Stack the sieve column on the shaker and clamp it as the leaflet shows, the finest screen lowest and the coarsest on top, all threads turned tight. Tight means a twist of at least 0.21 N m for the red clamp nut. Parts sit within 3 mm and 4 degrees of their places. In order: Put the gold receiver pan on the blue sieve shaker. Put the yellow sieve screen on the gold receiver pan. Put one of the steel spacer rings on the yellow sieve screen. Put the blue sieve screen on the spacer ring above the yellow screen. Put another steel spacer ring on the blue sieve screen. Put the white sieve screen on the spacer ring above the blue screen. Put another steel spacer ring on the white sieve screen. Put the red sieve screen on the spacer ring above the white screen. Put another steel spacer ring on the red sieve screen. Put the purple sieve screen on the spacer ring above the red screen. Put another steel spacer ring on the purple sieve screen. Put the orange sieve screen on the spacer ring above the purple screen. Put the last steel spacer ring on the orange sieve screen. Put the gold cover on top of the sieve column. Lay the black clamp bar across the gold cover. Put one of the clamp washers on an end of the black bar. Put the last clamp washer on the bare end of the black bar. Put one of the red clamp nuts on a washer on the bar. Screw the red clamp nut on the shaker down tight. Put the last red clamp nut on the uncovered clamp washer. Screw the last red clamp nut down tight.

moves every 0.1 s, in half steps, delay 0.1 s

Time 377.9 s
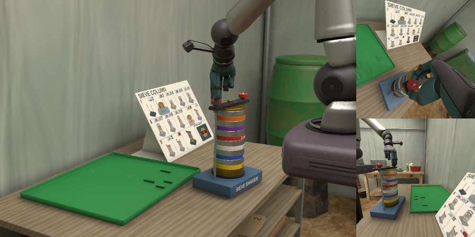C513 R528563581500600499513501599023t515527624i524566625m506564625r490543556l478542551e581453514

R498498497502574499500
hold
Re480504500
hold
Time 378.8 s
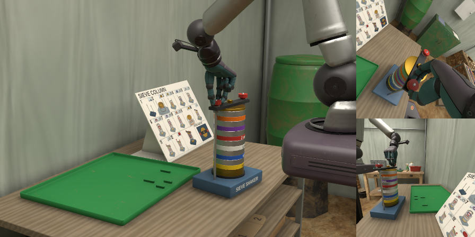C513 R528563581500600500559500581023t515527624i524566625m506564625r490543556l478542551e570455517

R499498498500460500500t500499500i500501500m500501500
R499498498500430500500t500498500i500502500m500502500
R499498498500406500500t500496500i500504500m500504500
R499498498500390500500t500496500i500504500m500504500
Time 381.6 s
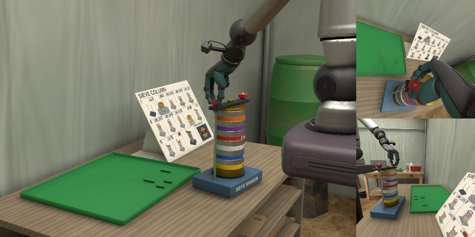C513 R527563581500600499461501592022t514529624i524564625m506567625r490542556l478541551e588452511

R504498502503576500500t504526490m500486494r499502499e463504507
R504498502500580500500i498488496
R506498501500574500500t505526490
R506500501500564500500
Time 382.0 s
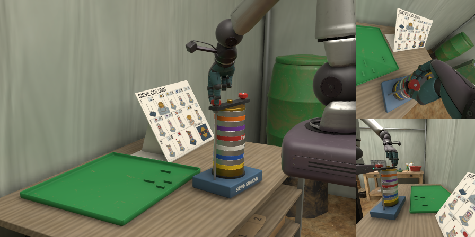C513 R527563581500600500501500600022t514529624i524564625m507567625r490543556l478542551e582452513

R506498498500544500500
hold
hold
hold
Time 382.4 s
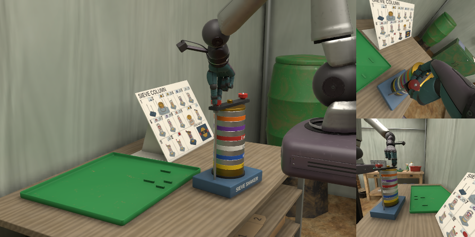C513 R527563581500600500524500597022t513529624i524564625m507567625r489543556l478542551e578453514

Rt508526490m498485494
hold
hold
R507500500500510500500
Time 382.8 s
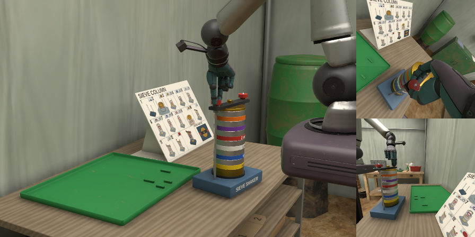C513 R527563581500600500524500597021t514529624i524564625m506567625r489543556l478542551e578453514

R507500500500524500500
R506498501499544498500
R504498499497562500500
R506500498497564500500
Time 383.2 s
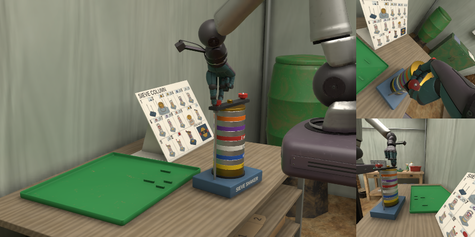C513 R527563581500600501534499594021t514529624i524564625m506567625r489543556l478542551e576454515

R506498498498554501500t508526490i498488496
R508498497500540500500
R508500497500528500500
R508500497497518500500
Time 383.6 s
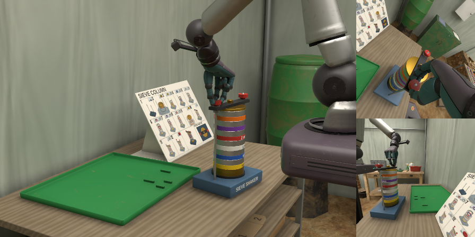C513 R527563581500600501561499579021t513529624i524563625m506568625r489543556l478542551e569456518

R508500497497512500500t510526490
hold
hold
hold
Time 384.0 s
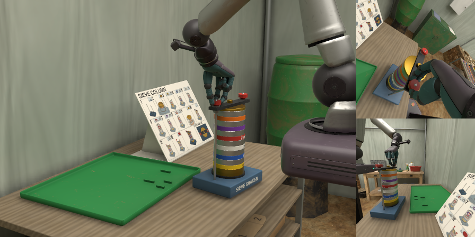C513 R527563581500600501565500576021t513529624i525563625m506568625r489543556l478542551e568456518

R506500495498516501500
R505500496498528501500t511526490i497488496
R505500496498536501500
R506498498498534501500
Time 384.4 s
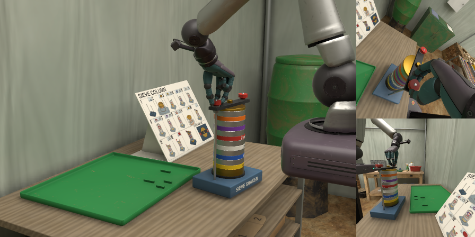C513 R527563581500600501571500570021t513529624i526563625m505568625r489543556l478542551e566457519

R506500498497530500500
R506500498497524500500t512526490i496487495
hold
hold
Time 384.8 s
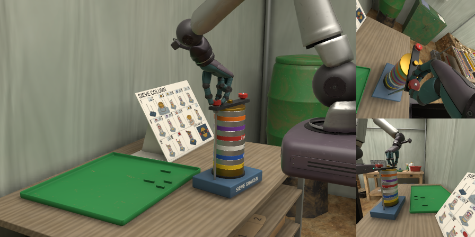C513 R527563581500600500581500559021t513529624i526563625m505568625r489543556l478542551e564458520

hold
Rt513526490
hold
hold
Rt507514496i497493498m500492497
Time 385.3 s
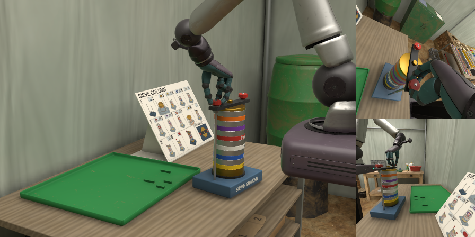C513 R527563581500600500582500558021t513529624i526563625m505568625r489543556l478542551e563458520

Rt499500500i500499500m500499500
Rt500498500i500502500m500502500
R506500495t501496500i500504500m500504500
Rt502491500i500510500m500509500r500499502l500499501
Rt502491500i499510500m501505500r501496504l501498505
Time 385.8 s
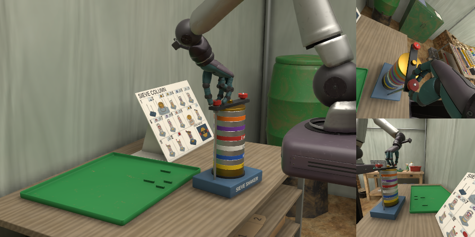C513 R528563581500600500582500557029t513525624i526567625m505571625r489543556l478542551e563458520

Rt501495500i498507500r500499505l500499503
Ri498502500r500499503l501499505
Rr500501504l501499504
Ri499499500
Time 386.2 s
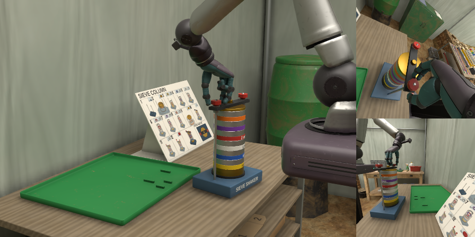C513 R528563581500600500582500557042t515518624i524575625m506575625r490541562l478540557e563458520

Rr500501503
Rr500500502l500500501
Rl500500501
Rr500499501
Rr500499501
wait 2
R502498503
hold
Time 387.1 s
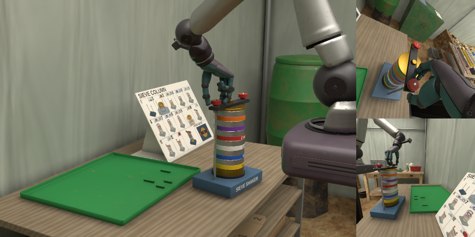C513 R528563581500600500582500557042t515518624i524575625m506575625r490540566l478539559e563458520

hold
hold
R503500500
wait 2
R503486500
R504472499
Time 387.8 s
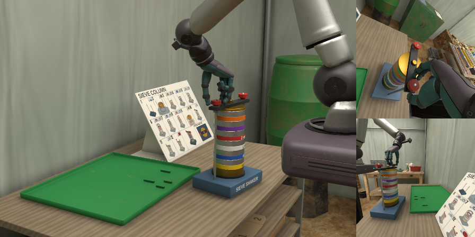C513 R528563581500600500582500557042t515518624i524575625m506575625r490540566l478539559e563458521

R511452494501496502500
R518442487500490500500
R530442477500478500500
R540448470500466500500t500494500i500507500m500506500
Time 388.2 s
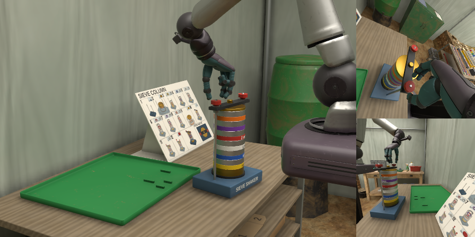C513 R529557581499600500581501558042t515518624i524575625m506575625r490540566l478539559e567456518

R550460463502458499500t500482500i500519500m500518500
R553470458502454499500
R555478457500452500500
R557486455500452500500
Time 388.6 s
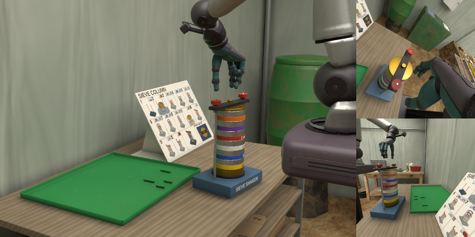C513 R536549575500600500565500576074t514502624i524592625m506591625r490540566l478539559e586452509

R558490454500452500500
R558494454500454500500
R559496451500460500500
R558496454500468500500
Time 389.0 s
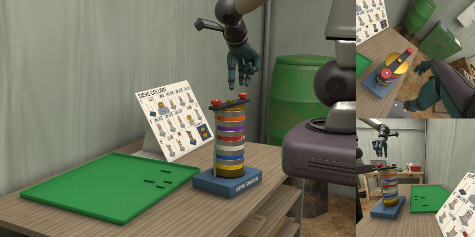C513 R545548567500600500543500590078t515500624i524593625m506593625r490540566l478539559e604452500

R549500461500480500500
R537502473
hold
R510502493499498498500
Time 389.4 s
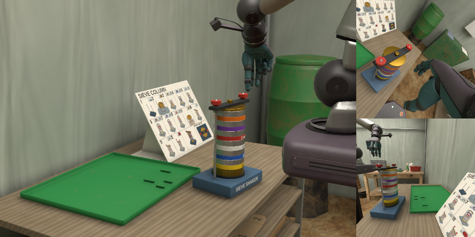C513 R553548561499600500533500594078t515500624i524593625m506593625r490540566l478539559e614454495

hold
hold
hold
hold
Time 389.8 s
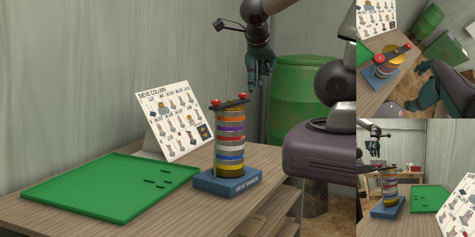C513 R553548561500600500532500595078t515500624i524593625m506593625r490540566l478539559e615454495

hold
hold
R500500503
hold
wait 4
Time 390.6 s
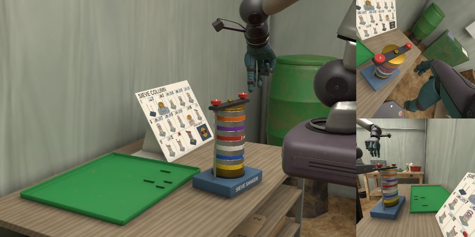C513 R553548561500600500532500595078t515500624i524593625m506593625r490540566l478539559e615454495

hold
hold
hold
hold
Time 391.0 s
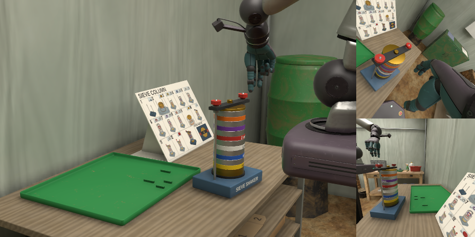C513 R553548561500600500532500595078t515500624i524593625m506593625r490540566l478539559e615454495

hold
hold
hold
hold
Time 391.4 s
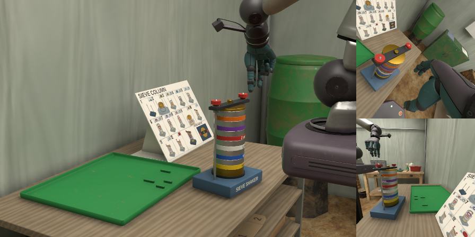C513 R553548561500600500532500595078t515500624i524593625m506593625r490540566l478539559e615454495

done
